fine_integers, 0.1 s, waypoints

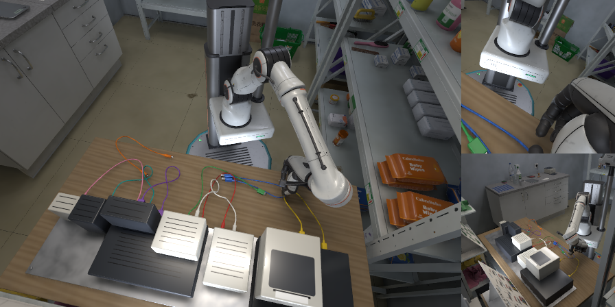R 532 62 37, -6 -16 -99, -94 35 0, 4, tips 25 48 155, 25 85 156, 9 61 105, -14 57 94, -30 55 85. Base. Camera 866 -269 810, -54 18 -82, 23 97 5
53210,6236,3673,17152,-24618,1419,445,2467,4756,15491,2533,8528,15647,882,6133,10545,-1409,5719,9412,-3028,5531,8472,0,0,0

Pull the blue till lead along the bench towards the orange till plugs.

52677,5515,3418,17262,-24687,1509,451,2452,4717,15458,2553,8521,15621,869,6137,10560,-1414,5699,9425,-2988,5532,8486,-10,-13,-3
